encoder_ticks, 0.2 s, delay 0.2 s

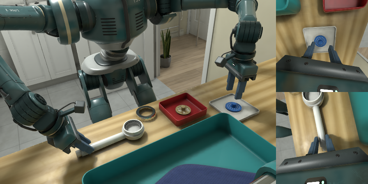R joints -56 126 25 97 147 -47 90, 445 -281 29, 0 50 -86, 100 0 0, 24. L joints 96 45 -101 92 -86 84 120, 501 231 74, 0 0 -100, -96 29 1, 45. Torso joints 315. Base. Camera 921 -331 511, -75 35 -56, 45 89 -5
1412,3478,2336,3156,3719,1518,3076,24,3146,2559,903,3097,1074,3005,3408,45,315,0,0,2048

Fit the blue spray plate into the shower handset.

1412,3479,2336,3156,3720,1518,3077,1,3141,2561,902,3090,1071,3001,3400,45,315,0,0,2048
